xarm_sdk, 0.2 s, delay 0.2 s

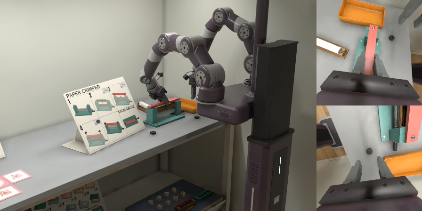R 405 -157 122, 1 0 -100, 100 -1 1, 47. L 520 -13 107, 0 -64 -76, -100 0 0, 25. Base. Camera -997 1594 777, 67 -68 -30, -72 -70 0
right.set_servo_cartesian([404.6, -157.4, 122.4, 179.7, -0.2, 89.4])
right.set_gripper_position(423)
left.set_servo_cartesian([519.7, -13.3, 106.7, 180.0, -40.1, -90.2])
left.set_gripper_position(229)
base.move(0.0, 0.0, 0.0)

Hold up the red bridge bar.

right.set_servo_cartesian([404.4, -157.5, 122.5, 179.6, -0.2, 89.4])
left.set_servo_cartesian([519.5, -12.5, 134.6, 180.0, -40.1, -90.2])
left.set_gripper_position(0)
